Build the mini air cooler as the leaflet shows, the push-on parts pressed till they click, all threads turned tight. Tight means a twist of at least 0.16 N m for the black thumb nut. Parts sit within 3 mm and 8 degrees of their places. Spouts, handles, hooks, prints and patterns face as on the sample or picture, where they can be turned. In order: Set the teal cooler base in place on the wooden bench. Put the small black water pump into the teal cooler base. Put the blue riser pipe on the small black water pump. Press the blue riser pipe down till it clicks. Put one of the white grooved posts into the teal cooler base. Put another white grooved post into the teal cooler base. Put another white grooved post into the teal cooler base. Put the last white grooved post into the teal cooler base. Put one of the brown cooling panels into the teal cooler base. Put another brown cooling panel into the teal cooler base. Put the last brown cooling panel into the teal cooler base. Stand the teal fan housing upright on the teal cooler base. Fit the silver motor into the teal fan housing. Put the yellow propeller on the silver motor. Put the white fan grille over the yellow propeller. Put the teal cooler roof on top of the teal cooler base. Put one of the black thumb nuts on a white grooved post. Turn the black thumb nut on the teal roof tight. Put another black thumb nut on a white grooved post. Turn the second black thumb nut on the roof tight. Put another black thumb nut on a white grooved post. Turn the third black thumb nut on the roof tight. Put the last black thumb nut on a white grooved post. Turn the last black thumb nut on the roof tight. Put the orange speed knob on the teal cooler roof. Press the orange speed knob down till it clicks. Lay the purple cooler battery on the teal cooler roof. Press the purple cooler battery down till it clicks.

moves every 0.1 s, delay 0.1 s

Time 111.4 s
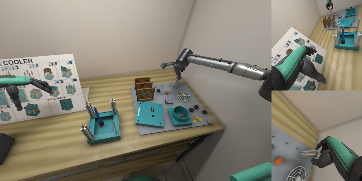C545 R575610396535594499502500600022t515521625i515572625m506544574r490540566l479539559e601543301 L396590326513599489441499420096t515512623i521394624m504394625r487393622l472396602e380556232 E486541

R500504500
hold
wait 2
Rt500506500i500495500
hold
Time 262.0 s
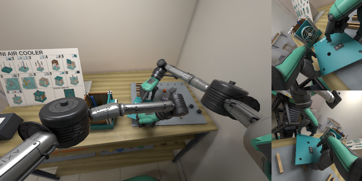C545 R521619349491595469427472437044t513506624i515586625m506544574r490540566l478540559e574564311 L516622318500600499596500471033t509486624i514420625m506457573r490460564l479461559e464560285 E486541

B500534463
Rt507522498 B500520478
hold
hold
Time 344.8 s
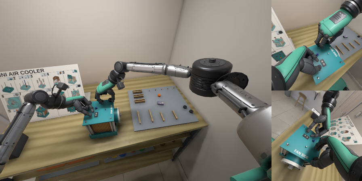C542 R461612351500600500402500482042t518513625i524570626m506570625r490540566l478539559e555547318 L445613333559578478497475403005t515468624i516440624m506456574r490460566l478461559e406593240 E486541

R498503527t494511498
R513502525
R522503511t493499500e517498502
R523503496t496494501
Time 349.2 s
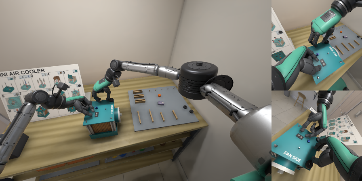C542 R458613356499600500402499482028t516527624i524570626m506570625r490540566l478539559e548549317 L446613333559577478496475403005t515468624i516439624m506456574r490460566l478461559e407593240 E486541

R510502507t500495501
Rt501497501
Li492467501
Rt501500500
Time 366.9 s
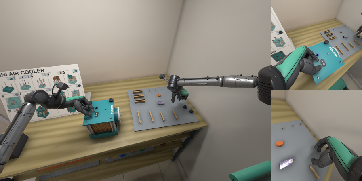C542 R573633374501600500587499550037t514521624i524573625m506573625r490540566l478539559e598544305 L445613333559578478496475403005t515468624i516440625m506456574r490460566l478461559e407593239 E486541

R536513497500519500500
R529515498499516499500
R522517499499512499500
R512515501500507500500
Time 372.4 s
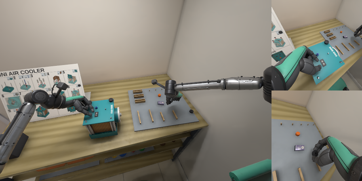C542 R558632368500600501566499575018t515530624i524563625m507563625r490542556l478542551e600542304 L445613333559578478496475403005t515468624i516440625m506456574r490460566l478461559e407593240 E486541

R463492498500479500500
R464491498500480501500e495494504
R464491499500480501500e492493506
R464491499500480500500
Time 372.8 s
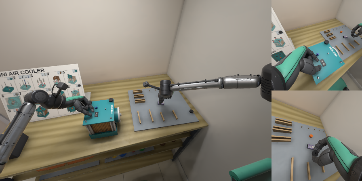C542 R544628367500600501542499591018t515530624i524563625m507563625r490542556l478542551e598540305 L445613333559578478496475403005t515468624i516440625m506456574r490460566l478461559e407593239 E486541

R464492497499480500500
R465490495500480501500
R466491492500480501500
R468491488500480500500e497495502
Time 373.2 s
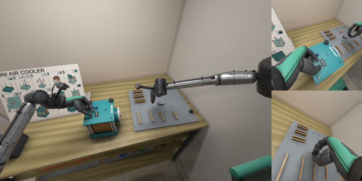C542 R528624364499600500512500599018t515530624i524563625m507563625r490542556l478542551e595538307 L445613333559578478496475403005t515468624i516440625m506456574r490460566l478461559e407593239 E486541

R469491485500480500500e497493502
R470491483500480500500e499493501
R471492481499479500500e499493501
R471491481499480500500e497493502
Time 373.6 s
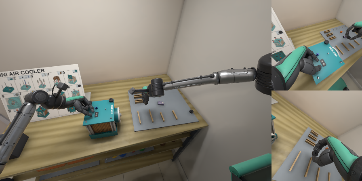C542 R517620359499600501488499599018t515530624i524563625m507563625r490542556l478542551e594536308 L445613333559578478496475403005t515468624i516440625m506456574r490460566l478461559e407593239 E486541

R470491482500480501500e495492503
R470491482500480501500e495493503
R471491482499480500500
R470491481499480500500
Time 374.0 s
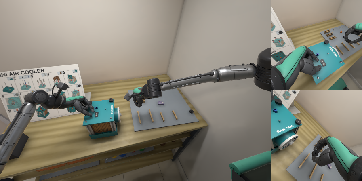C542 R505616349499600501457499590018t515530624i524563625m507563625r490542556l478542551e592533309 L445613333559578478496475403005t515468624i516440625m506456574r490460566l478461559e407593239 E486541

R470491482500479501500
R470491482500479501500
R470491481500480500500
R470491481499480500500e484488507
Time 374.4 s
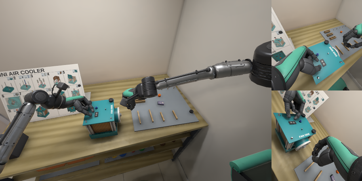C542 R493612341498600500433499574018t515530624i524563625m507563625r490542556l478542551e588531311 L445613333559578478496475403005t515468624i516440625m506456574r490460566l478461559e407593239 E486541

R470491482499480500500e483487507
R471491483499480500500e480487506
R471493483500481501500e479490506
R475498485500483501500
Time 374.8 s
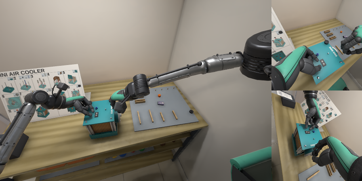C542 R482608332499600499415499553018t515530624i524563625m507563625r490542556l478542551e581527314 L445613333559578477496475403005t515468624i516440625m506456574r490460566l478461559e407593239 E486541

R480503487500486500500
R486506493499490500500
R491509497499495500500
R496508500
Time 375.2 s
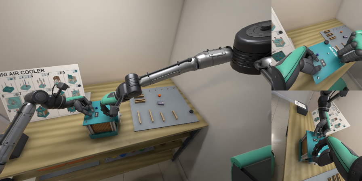C542 R474607326498600500406499535018t515530624i524563625m507563625r490542556l478542551e574525316 L446613333559578478496475403005t515468624i516440625m506456574r490460566l478461559e407593239 E486541

R498504502
R499502503
hold
hold
R499502504501499499500
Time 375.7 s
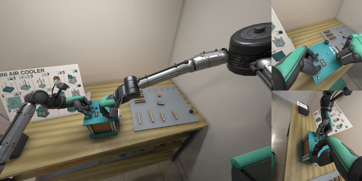C542 R473609326498600499406499534018t515530624i524563625m507563625r490542556l478542551e573526316 L445613333559578478497475403005t515468624i516440625m506456574r490460566l478461559e407593240 E486541

R499502504502499498500
R498502504
hold
hold
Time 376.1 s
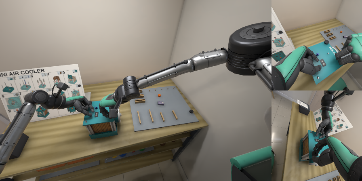C542 R473610326500600501406499533018t515530624i524563625m507563625r490542556l478542551e572526316 L445613333559578478496475403005t515468624i516440625m506456574r490460566l478461559e407593239 E486541

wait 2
R499502503
R499503503
R499504503
R499505502
R499506502
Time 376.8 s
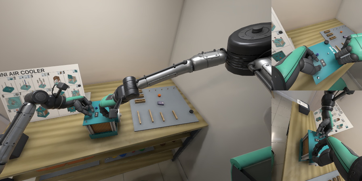C542 R473610326500600501406499533018t515530624i524563625m507563625r490542556l478542551e572526316 L445613333559578478496475403005t515468624i516440625m506456574r490460566l478461559e407593239 E486541

R499506502500500499500
R499507503
R499506503
R499505503 Li493466501
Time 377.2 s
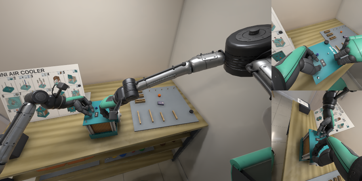C542 R473612326501600501406500533018t515530624i524563625m507563625r490542556l478542551e572527316 L445613333559578478497475403005t515468624i516440625m506456574r490460566l478461559e407593239 E486541

R499501503
hold
hold
hold
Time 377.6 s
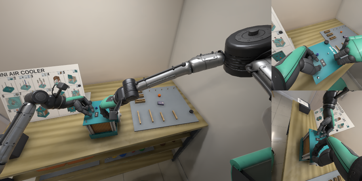C542 R473612326501600502406500533018t515529624i524563625m507563625r490542556l478542551e572527317 L445613333559578478497475403005t515468624i516439625m506456574r490460566l478461559e407593240 E486541

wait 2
Rt501511497i500496499m499495498 Li492466500
Rt500502500i500499500m500499500
Rt500499500i500501500m500501500
Rt500499500i499501500m500502500
Rt500498500i500502500m500502500
Rt500498500i500503500m500503500 Li492467501
Rt500495500i500505500m500505500r500499502l500499502
R499501503499500500500t500497500r500499504l500499503
Rm500503500l501498506 Li493468501
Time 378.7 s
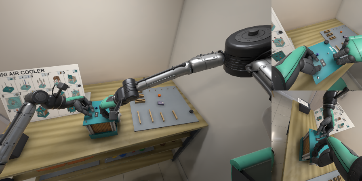C542 R473612326501600502406500533027t515525625i524568625m506567625r490542556l478541551e572527317 L445613333559578478496475403005t515468624i516439624m506456574r490460566l478461559e407593239 E486541

Rr500499506l500499504
Rl500500502
Rr500500505l500500502
Rr500500502 Li493469502
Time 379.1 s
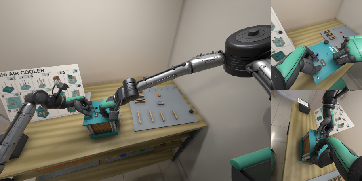C542 R473612326501600501406500533032t515523624i524570625m506570625r490540562l478540556e572527316 L446613333559578478496475403005t515468624i516439624m506456574r490460566l478461559e407593239 E486541

Rr500500502
Rl501500501 Li493470502
Rl501500501
R496501503
R493500503l500500501 Li493471503
R486500499
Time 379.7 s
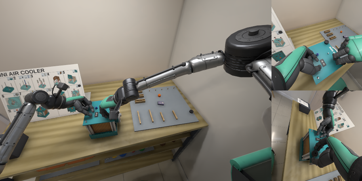C542 R473612326500600501406500533032t515523624i524570625m506570625r490540566l479540559e572527316 L445613333559578477497475403005t515468624i516440624m506456574r490460566l478461559e407593239 E486541

R480501493 Li493471502
R476501497
R475501508t501507499 Li493469501
R484501522t500509499
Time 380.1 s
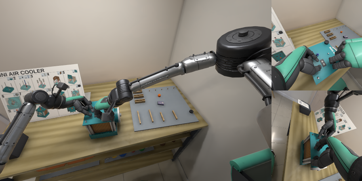C542 R466612324501600501406500533038t516517625i524570625m506570625r490540566l478540559e566528318 L445613333559578478497475403005t515468624i516440625m506456574r490460566l478461559e406593240 E486541

R497502528t497509499e497496500 Li493469501
R513502524t494506499
R523502512t494501499
R522502496t496498500 Li492468501
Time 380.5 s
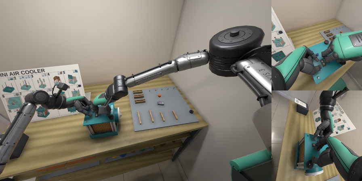C542 R465612332501600501406500533027t516528624i524570625m506570625r490540566l478540559e564528318 L446613333559577478496475403005t515468624i516440624m506456574r490460566l478461559e407593239 E486541

R514502484t499495501
R499502479t501494501
R484501481t504495501
R475501492t507499501
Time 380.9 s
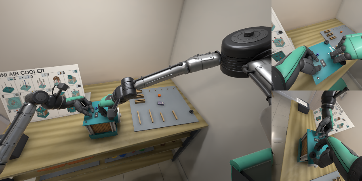C542 R471612327500600501406500533032t508523624i524570625m506570625r490540566l478540559e570528317 L445613333559578477497474403005t515468624i516441624m506456574r490460566l478461559e407593239 E486541

R473501507t509506500e476500504
R483502521t505511500e483498502 Le501503498
R497503529t500512499e497497500
R512498526t496507499
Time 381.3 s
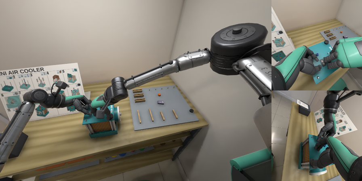C542 R463611326501600500406501533035t521520625i524570625m506570625r490540566l478540559e563527318 L446611333559577478497475403006t515468624i516439624m506456574r490460566l478461559e407592240 E486541

R523504512t495502499 Li493470501
R521503495t496498500 Li493470502
R514502484t497493502
R499502479t500490502
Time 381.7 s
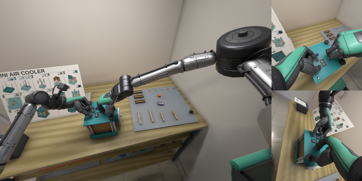C542 R469613331500600501406500533022t514533622i524570625m506570625r490540566l478540559e568528317 L445614333559577477496475403005t515468624i516440624m506456574r490460566l478461559e407593239 E486541

R485502479t505490502
R475502491t509496501 Li492468502
R473502506t511504501e474501504
R483502521t507509500e483498502 Li492468501e502505498
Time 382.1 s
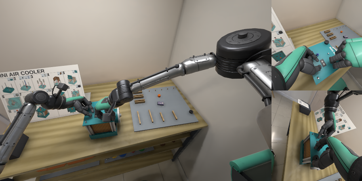C542 R467613324501600501406500533041t512514625i524570625m506570625r490540566l478540559e566529318 L445614333559578478497475403005t515468624i516440625m506456574r490460566l478461559e406593240 E486541

R497503528t501511499e497498500
R512499525t496508499 Le503497496
R523503514t493502500 L500518499
R522504496t493497501 Li492468500
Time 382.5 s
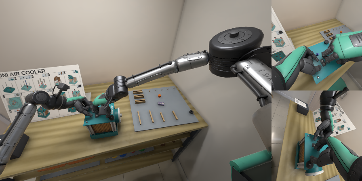C542 R465613332501600501406500533026t522529624i524570625m506570625r490540566l478540559e564529318 L446614333559577477496475403005t515468625i516439625m506456574r490460566l478461559e407593239 E486541

R515502485t494489502
R507502483t498486503e508497499 Li492467501
Rt504487502 Li492466501
Rt508492501
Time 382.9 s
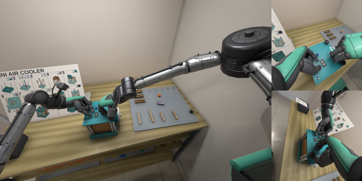C542 R471612328500600501406500533029t508526623i524570625m506570625r490540566l478540559e570527316 L445613332559578477497474403005t515468624i516441624m506456574r490460566l478461559e406593239 E486541

R497500502t505497500 Li492466501
Rt502502500
R496502501
R487502495t499503500 Li492468501
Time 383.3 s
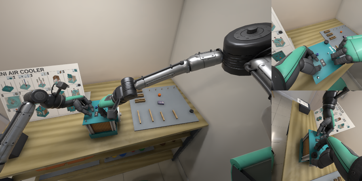C542 R471611326501600501406500533035t516520624i524570625m506570625r490540566l478540559e570526317 L446612332559578478496475403006t515468624i516439624m506456574r490460566l478461559e407592240 E486541

R479502494 Li492468501
R474501502t501505500
R478501515t501508499 Li492469502
R490501526t499510499
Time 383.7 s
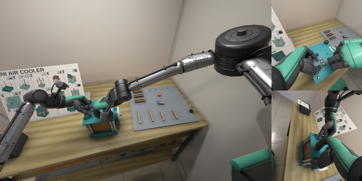C542 R465612324501600501406500533038t517517625i524570625m506570625r490540566l478540559e564528318 L445612333559578478497475403006t515468624i516439624m506456574r490460566l478461559e406592240 E486541

R505502527t496508499 Li493470501
R519502519t496503499e514496498 L500518499
R523502504t497500500
R518501489t498497500 Li492468500
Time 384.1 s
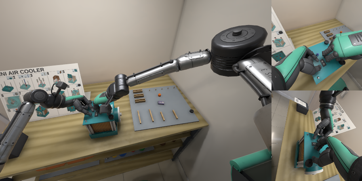C542 R465612331501600501406500533027t516528624i524570625m506570625r490540566l478540559e565527318 L446612333559577478496475403005t515468624i516440625m506456574r490460566l478461559e407592239 E486541

R510501482t500495501 Li492467501
R503501487t503493501 Li492466501
Rt506495501
R497501500t507498501 Li492466501
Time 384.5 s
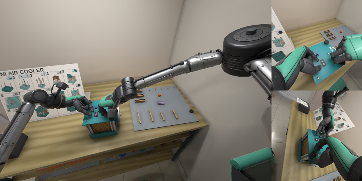C542 R471612327500600501406500533031t510524624i524570625m506570625r490540566l478540559e570527316 L445612332559578477497475403005t515468624i516440624m506456574r490460566l478461559e406592239 E486541

hold
Rt504501500
hold
R498501503t503502500
R496502504t502503500
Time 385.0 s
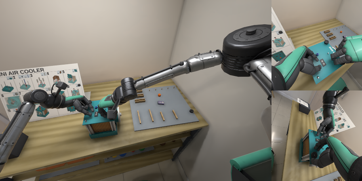C542 R471612327501600501406500533034t515521625i524570625m506570625r490540566l478540559e570527317 L445612332559578478496475403006t515468624i515439625m506456574r490460566l478461559e406592239 E486541

R494502503
R493502501t501504499
R494501499t501506499
R494501498t501508499 Li492468500
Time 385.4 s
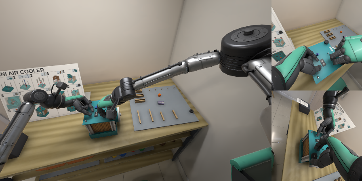C542 R470612327501600501406500533037t516518625i524570625m506570625r490540566l478540559e569527317 L445612332559578478497475403006t515468624i515439625m506456574r490460566l478461559e406592240 E486541

R493502499t501510499
R492502499t501511499
R491501501t500511498
R491501502t499512498
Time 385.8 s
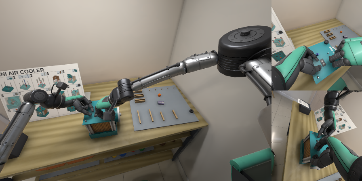C542 R469612325501600501406500533037t517518625i524570625m506570625r490540566l478540559e568528317 L445612332559578478497475403006t515468624i515438624m506456574r490460566l478461559e406592239 E486541

R491501505t498510498 Li493469501
R492501506t497508498 Li493470501
R493501507t496505499
R494501507t495502500 Li493471502
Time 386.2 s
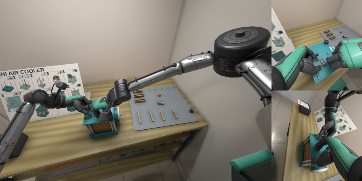C542 R466612325501600501406500533027t519528623i524570625m506570625r490540566l478540559e565528318 L446612332559578478496475403006t515468624i516438624m506456574r490460566l478461559e407592240 E486541

R495501508t495499500
R496502509t495497501 Li493471502
R496502509t495495501e496496500 Li493471501
R497502508t496494501
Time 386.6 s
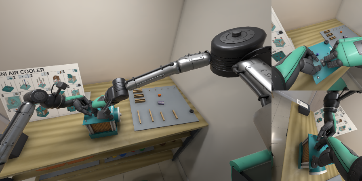C542 R464612326501600501406500533024t516531623i524570625m506570625r490540566l478540559e564529318 L446612333559578478496475403005t515468624i515439625m506456574r490460566l478461559e407592240 E486541

R499501509t497493501 Li493470501
R501503509t498493501
R502502509t499492501 Li493469501
R503502509t498491501 Li492469500
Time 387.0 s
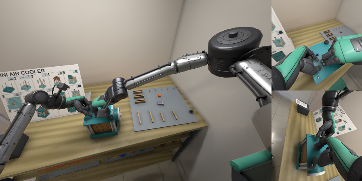C542 R463613329500600501406500533027t514528624i524570625m506570625r490540566l478540559e562529318 L445613333559577478496475403005t515468624i516440625m506456574r490460566l478461559e407593240 E486541

R504502508t498491501 Li492468500
R505502507t498490501
R506502505t499489501
R506502504t500489501 L500517498i492467501
